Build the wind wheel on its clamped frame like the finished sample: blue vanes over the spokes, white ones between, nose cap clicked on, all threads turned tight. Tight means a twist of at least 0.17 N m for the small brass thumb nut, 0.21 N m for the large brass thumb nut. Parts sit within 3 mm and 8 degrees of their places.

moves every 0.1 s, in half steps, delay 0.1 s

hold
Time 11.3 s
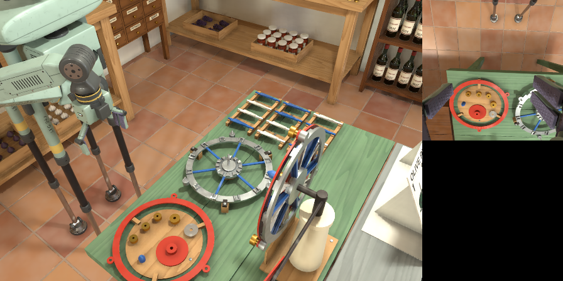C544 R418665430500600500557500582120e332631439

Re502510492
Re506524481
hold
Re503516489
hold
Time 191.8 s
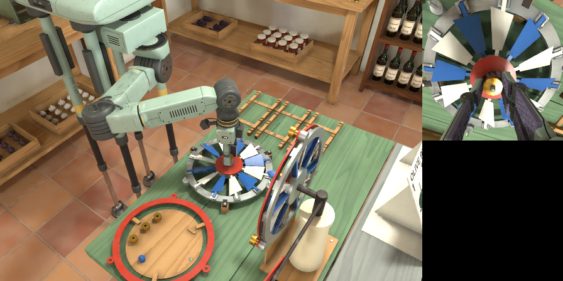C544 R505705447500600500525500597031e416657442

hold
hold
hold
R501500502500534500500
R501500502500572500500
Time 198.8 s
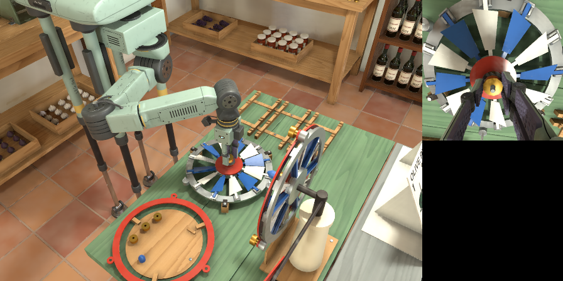C544 R505705447500600500562500578030e416655442

R501500502500626500500
R501500502500626500500
R500500500499626498500
R500500500499628498500
R500500500499624498500
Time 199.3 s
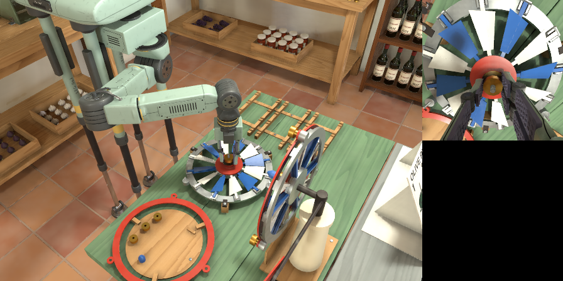C544 R505705447500600500598500478030e415648444

R500500500499626498500
R500500500499628498500e498458513
R500500500499626498500
R500500500499626498500
R500500500499624498500e499494503
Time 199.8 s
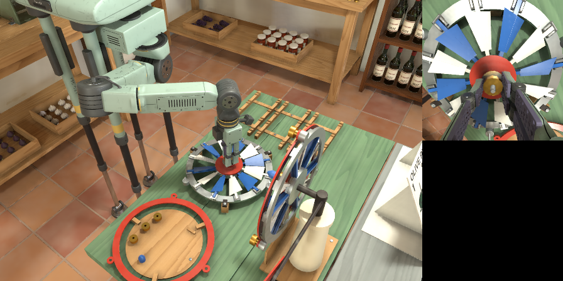C544 R505705447500600500522500403030e415638447

R500500500499626498500
R500500500500628500500e500512496
R498500501500626500500e499504498
R498500501500628500500e498498501
R498500501499626498500e498500501
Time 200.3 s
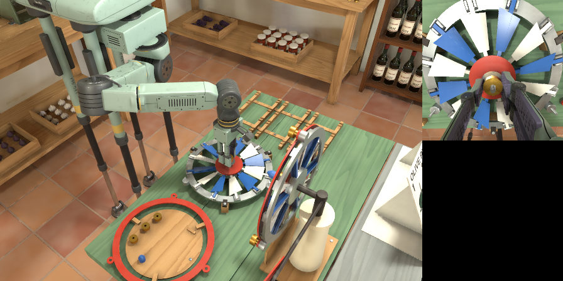C544 R506705447500600500430499429030e415639446

R498500501499628498500
R498500501502628499500e496508497
R498500501502626499500e497504499
R498500501502612499500
R499500503499598498500e497506499
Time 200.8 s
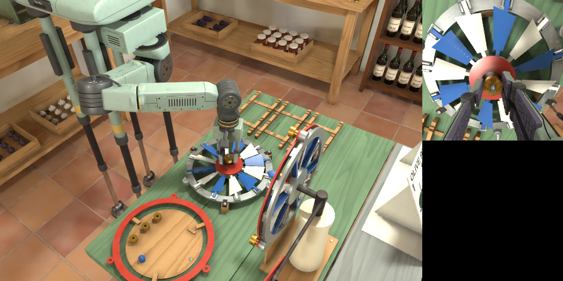C544 R505705447500600500408500540030e416637447

R499500503499568498500
R499500503500544500510e500512496
R499500503502520499508
hold
hold
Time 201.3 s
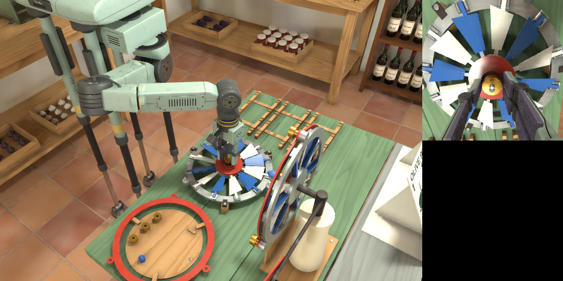C544 R505705448500600500428500570038e415639446

R499500498500494500500
R500500500500466500500
R500500500500432500500
R500500500500402500500
R502500499498386501500
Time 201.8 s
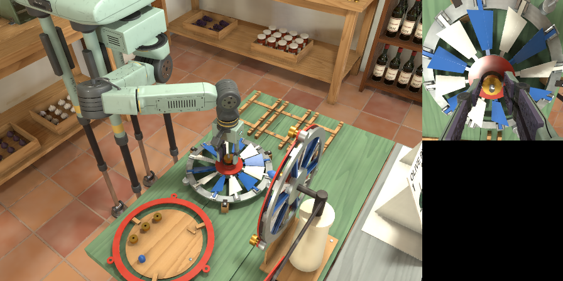C544 R505705447500600500406500535038e415642445

R502500499500378500500
R500500500500380500500
R500500500500380500500
R500500500498380501500e502534492
R500500500498380501500
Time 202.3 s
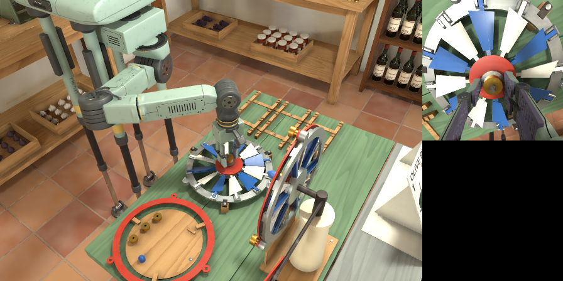C544 R505705447500600500425500434038e415650443

R500502500501380502500
R500500500501380502500
R500500500500378500500
R500500500500378500500
R500500500500378500500e502504499
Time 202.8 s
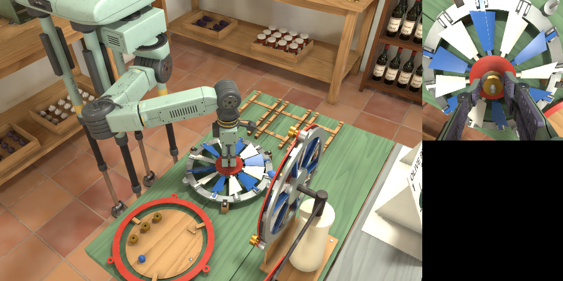C544 R505705447500600500521500402038e416657442

R500500500498378501500e496488502
R500500500498380501500
R498500501501380502500
R500500500501380502500e501514497
R500500500500380500500e499486503
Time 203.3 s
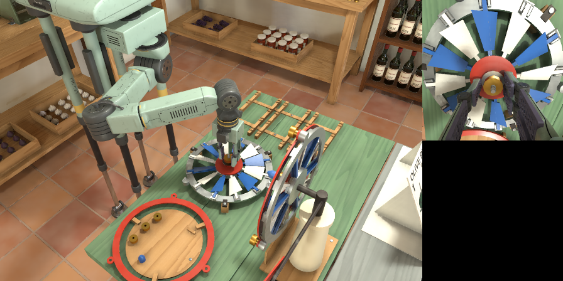C544 R505705447500600500596500473038e416658442

R500500500500380500500
R500500500500378500500
R500500500500378500500
R500500500498380501500e496488502
R500500500498384501500
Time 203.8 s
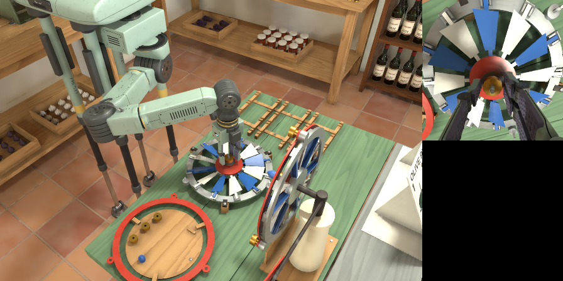C544 R505705448500600500571500571038e416658442

R500500500498404501500e498492501
R502502499501428502482
R499500498501462502500
R500500500
R500500500499498498500
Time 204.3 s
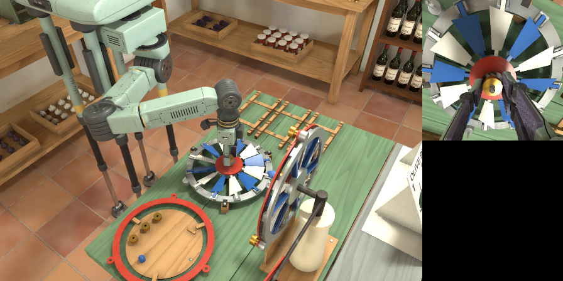C544 R505705447500600500525500597031e416657442

hold
R501500502500500500500
hold
hold
R501500502500536500500
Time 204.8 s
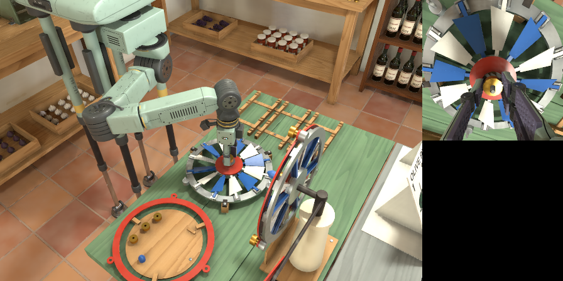C544 R505705447500600500524500597030e416657442

R501500502500572500500
R501500502500600500500
R501500502499612498500
R500500500499620498500
R500500500500620500500
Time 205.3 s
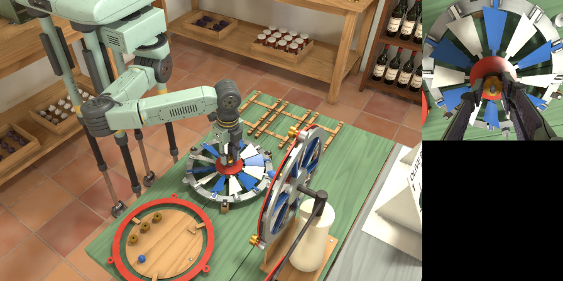C544 R505705447500600499583500556030e416654442

R500500500502622499500
R500500500499620498500
R500500500499618498500
R500500500499622498500
R500500500500620500500
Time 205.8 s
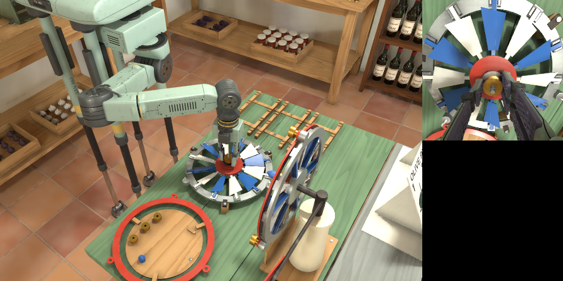C544 R505705447500600500584500446030e415645444

R500500500500620500500
R500500500500620500500
R500500500499620498500e498472510
R498500501499620498500e499496503
R498500501499620498500
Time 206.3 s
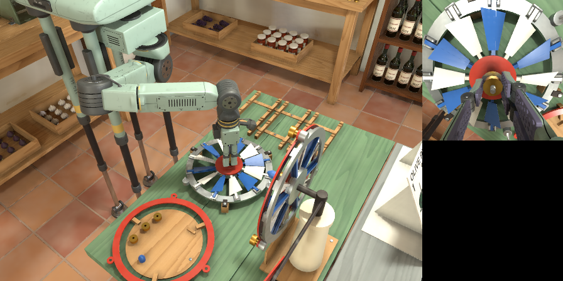C544 R506706447500600500493500400030e415639446

R498500501500618500500e499504498
R498500501500622500500e497502499
R498500501500620500500e501496502
R498500501500618500500e499504498
R498500501500610500500
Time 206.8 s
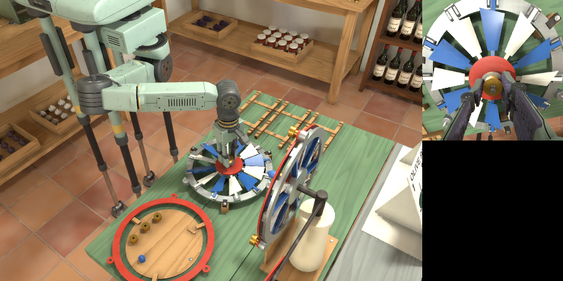C544 R506706447500600499410500457030e415638446

R498500501502598499500
R499500503502582499500e498502501
R499500503500570500500e499520494
R499500503500556500500
R499500503500544500500
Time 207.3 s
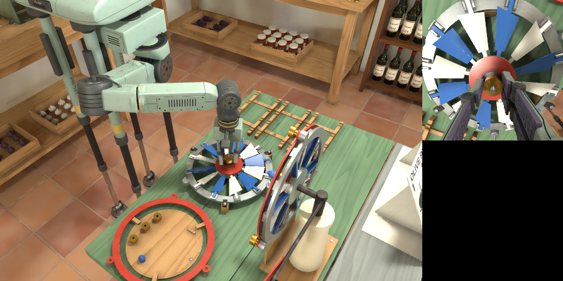C544 R505706447500600499403500525030e415639446

R499500503502534499500
R500500500502526499500
R500500500500514500500
hold
hold
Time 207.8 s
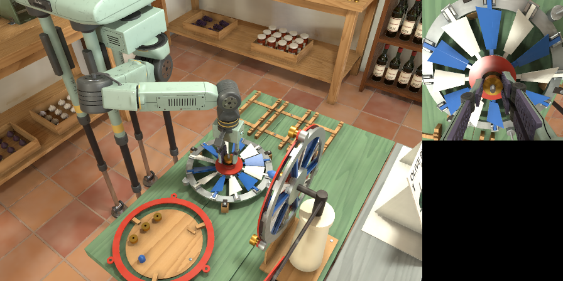C544 R506706447500600500409500542030e415637447

R498500501500502500510
R498500501500502500508
hold
hold
hold
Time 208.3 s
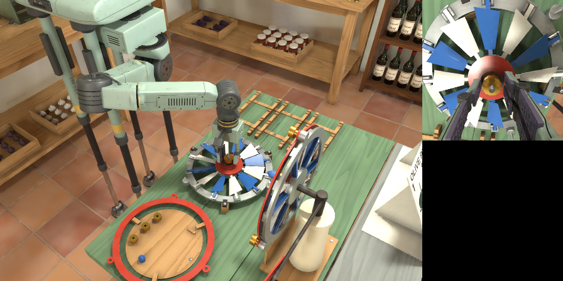C544 R505706448500600500410500543038e415637447

hold
R500498500500518500500
R500500500500534500482
R501500497500528500500
hold
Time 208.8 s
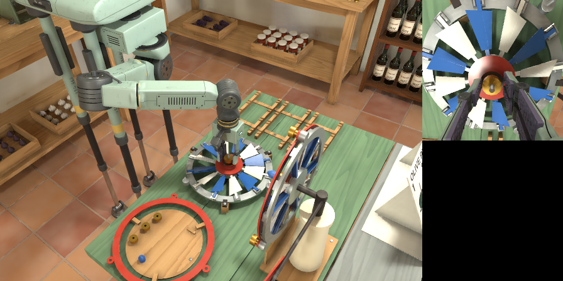C544 R505706448500600500417500556035e415636447

R500500500500502500500
R498500501
hold
R498500501500502500500e496510497
R498500501500512500500e496522493
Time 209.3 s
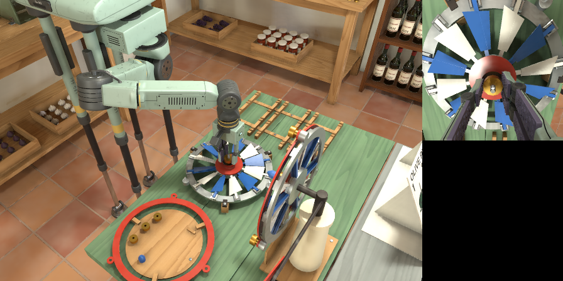C544 R506706447500600500418500557030e416636447

R498500501500522500500e497530490
R498500501500528500500
R499500503500526500500
R499500503500522500500
R499500503502518499500
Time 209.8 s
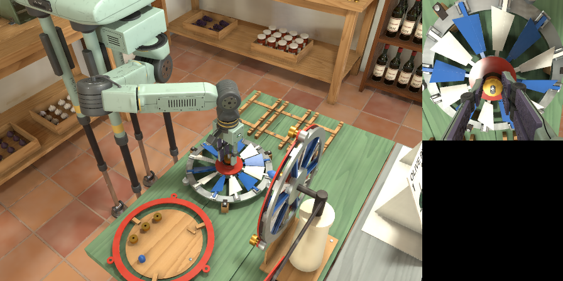C544 R505706447500600499429500571030e415639446

R501500502502512499500
hold
hold
R501500502500502500510
R501500502500502500508
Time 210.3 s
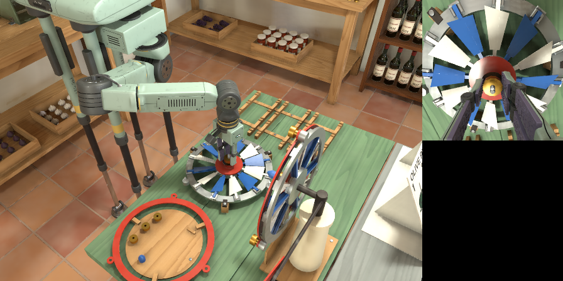C544 R505706447500600500434500575030e415638447

hold
hold
hold
hold
R500490500
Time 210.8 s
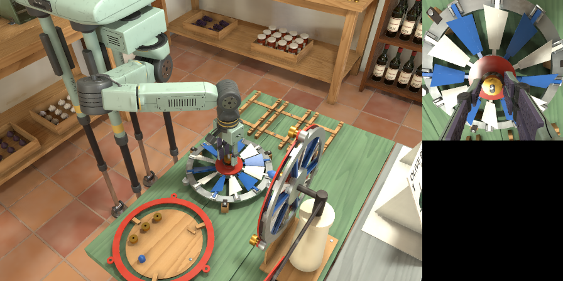C544 R506706448500600500435500576038e415638447

R497476499
R491454491e490488507
R482440480
R466444457
R446460433
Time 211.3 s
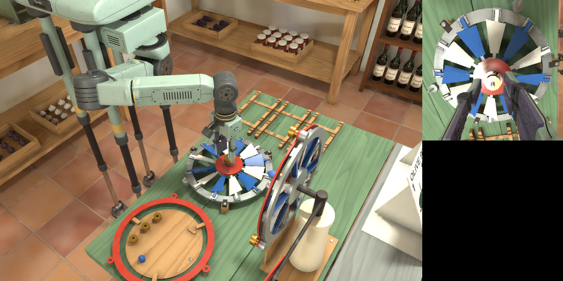C544 R502694443500600500435500576038e412635449

R432480414500498500500
R421492404500498500496
R420500400
R416502397e461524512
R420500400
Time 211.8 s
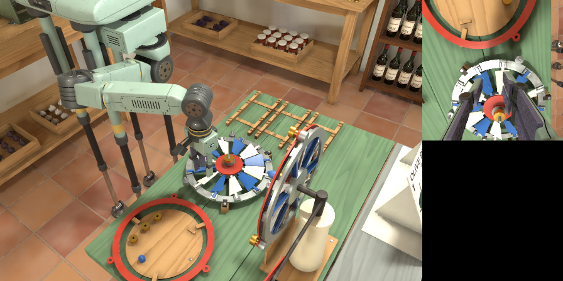C544 R483692419501600500434500575034e399639453

R419500398
R419500398
R421504402
R420512400
R420524400498498501500
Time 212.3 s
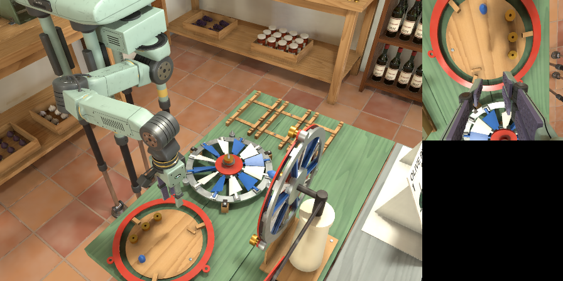C544 R462693394501600501434500575034e395643454

R419546398
R426566403
R438576417
R450574436
R473552462
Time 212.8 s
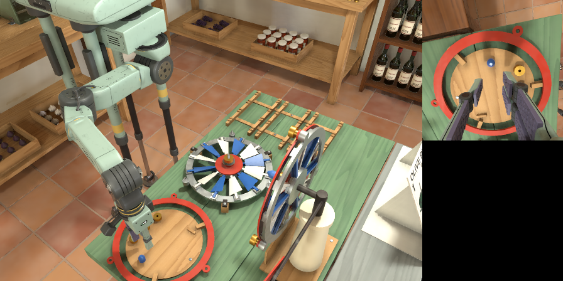C544 R443708372501600501433500574034e398653450

R489530483
R499512494
hold
R502500499
hold
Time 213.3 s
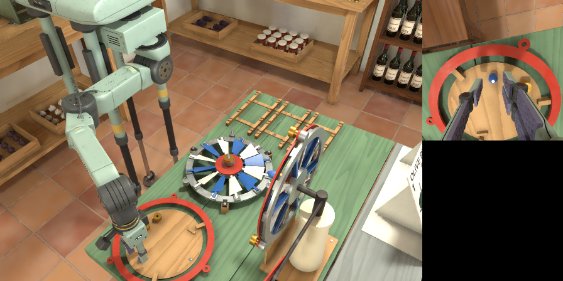C544 R442712369500600500433500574034e399655449

hold
hold
R501510502
R502522504
R501530502
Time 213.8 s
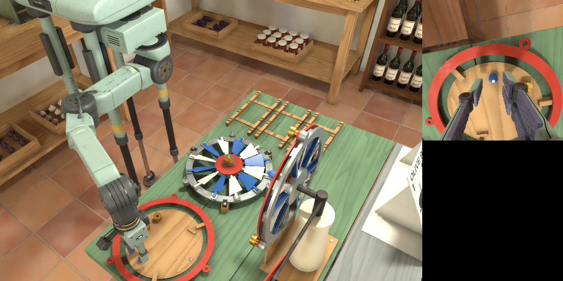C544 R442714370500600500433500574034e399655449

R500530500
R500524500
R500518500
R500510500
R500508500500500500475
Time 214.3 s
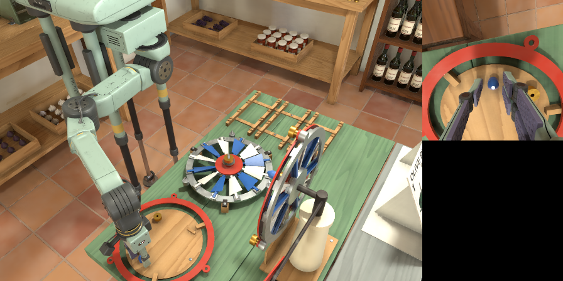C544 R442720370500600500433500574034e398658449

hold
hold
hold
hold
hold
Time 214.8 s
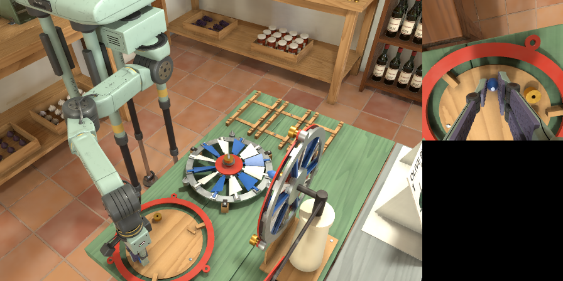C544 R442720370500600500433500574017e398659449

R500498500
R501488502
R504474507
R517450523
R534428543
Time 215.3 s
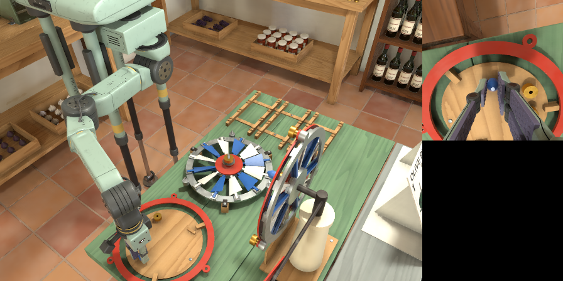C544 R443715372500600500433500574017e397656450

R557414569501498502500e486458516
R575410589
R587410603502496499500
R587412608
R587412608503496501500
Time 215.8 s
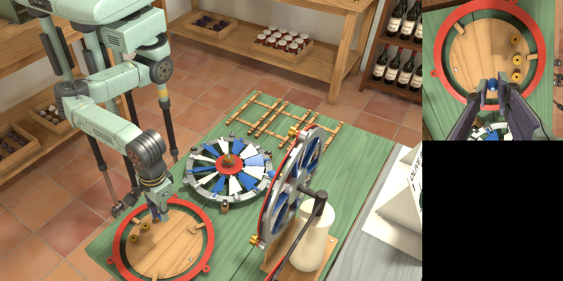C544 R459695391500600499432501573017e395646453

R589414607
R590428609
R586452606504498498500
R589476607504496498500
R590502609502496499500
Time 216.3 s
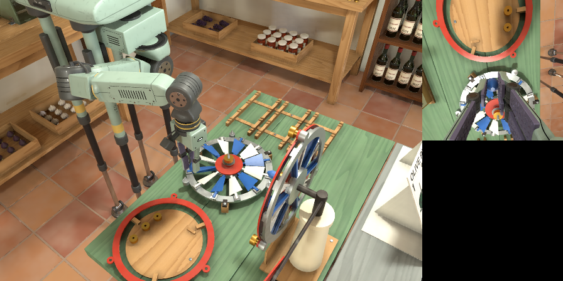C544 R483677421499600499430500571017e402631455

R591534608502496499500e543498479
R584558603e547528466
R571574587504498498500e548552459
R557576569e545548465
R537556544501498497500
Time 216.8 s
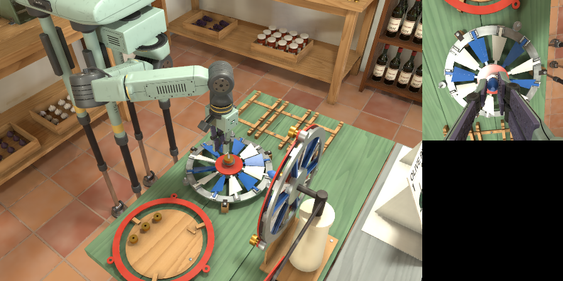C544 R503691445499600500428499570017e414637448

R518534522
R506514506
hold
hold
hold
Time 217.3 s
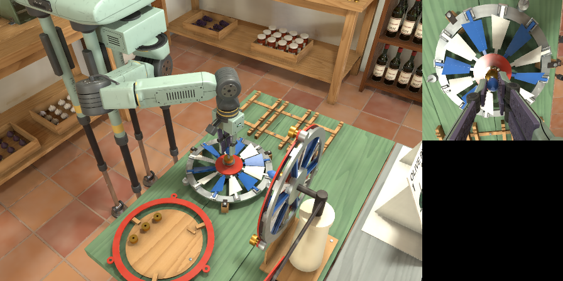C544 R506696447500600500428500569017e415639446

R499504498
R499510498
R500514500
R500512500
R500508500
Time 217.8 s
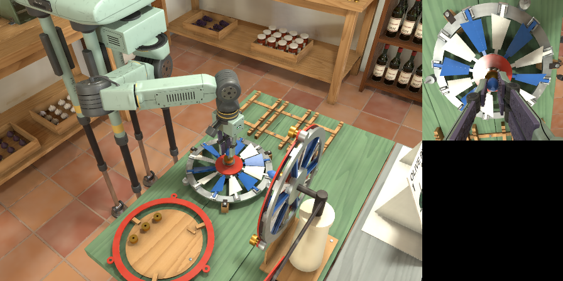C544 R505698447500600500428500569017e415640446

R500508500
R500510500
R500510500
R500510500
R500510500
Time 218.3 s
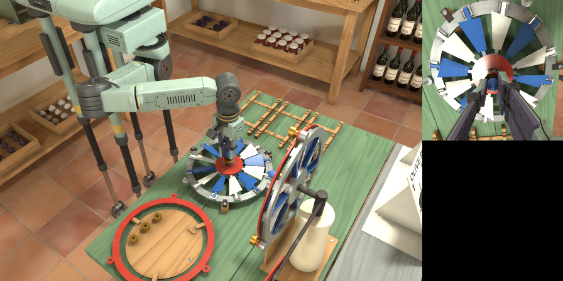C544 R505700447500600500428500569017e415641446

R500508500
R500510500
R500514500
R500514500
R500514500
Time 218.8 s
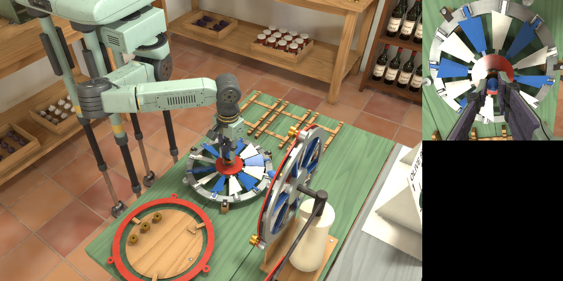C544 R506701447500600500428500569017e415641446

hold
R500508500
R500504500
R500498500
R500496500
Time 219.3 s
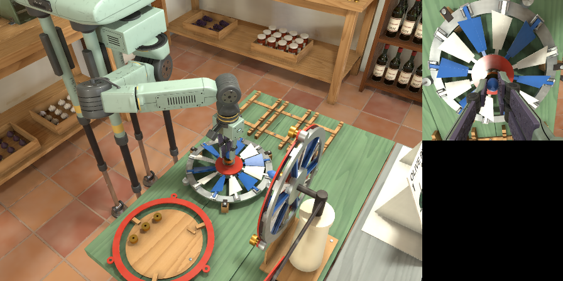C544 R506701447500600500428500569017e415641446

R500494500
hold
hold
R500496500
R500500500500500500513
